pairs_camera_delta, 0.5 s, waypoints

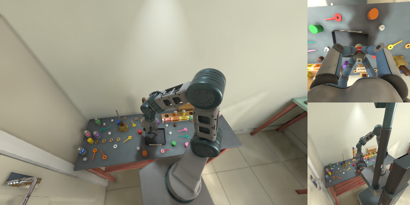R -23 197 736, -1 68 73, -77 -47 43, 27, tips 0 -21 157, 23 0 157, 0 25 157, -23 0 157. Base. Camera 787, 0 -68 -73

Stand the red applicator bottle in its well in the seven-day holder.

position x=+122 y=-120 z=+107 rotation rx=+0.0 ry=-1.1 rz=-1.9 grip=-15 thumb thumb_x=+0 thumb_y=+9 thumb_z=-4 index index_x=-13 index_y=+0 index_z=-6 middle middle_x=+0 middle_y=-13 middle_z=-6 ring ring_x=+13 ring_y=+0 ring_z=-6 | base forward=+0 left=+0 turn_left=+0.0
